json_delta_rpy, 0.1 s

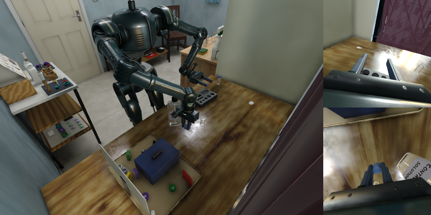R 524 -149 82, -1 -1 -100, -100 0 1, 23. L 429 250 125, 99 2 -13, 2 -100 0, 56. Base. Camera 854 -678 744, -53 55 -65, 75 66 -5

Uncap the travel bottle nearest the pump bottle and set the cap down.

{"right": {"position": {"x": 0.0, "y": -0.1, "z": -15.9}, "grip": 0.16}, "left": {"position": {"x": -7.6, "y": 23.4, "z": -9.3}, "rotation": {"roll": 0.0, "pitch": 0.0, "yaw": 1.2}}}
